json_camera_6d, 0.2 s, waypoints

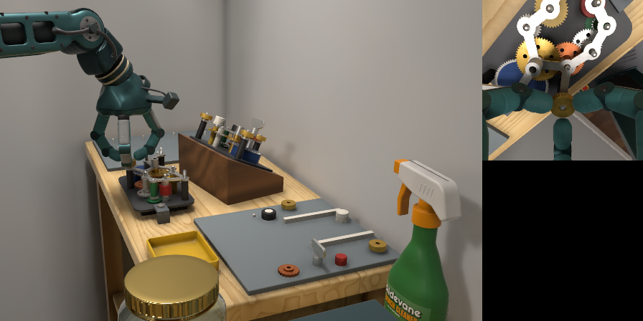R -200 4 951, 0 95 32, -79 20 -59, 23, tips 0 -19 136, 17 10 137, -17 10 136. Base. Camera 379, 1 -95 -32
{"arm": {"position": [-0.200, 0.004, 0.951], "rotation": [0.617, 0.254, -0.744, -0.787, 0.196, -0.585], "gripper": 0.023, "thumb": [0.000, -0.019, 0.136], "index": [0.017, 0.010, 0.137], "middle": [-0.017, 0.010, 0.136]}, "base": [0.000, 0.000, 0.000]}

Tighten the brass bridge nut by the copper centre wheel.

{"arm": {"position": [-0.200, 0.006, 0.952], "rotation": [0.547, 0.270, -0.793, -0.837, 0.173, -0.518], "gripper": 0.015, "thumb": [0.000, -0.016, 0.136], "index": [0.013, 0.007, 0.137], "middle": [-0.013, 0.008, 0.136]}, "base": [0.000, 0.000, 0.000]}
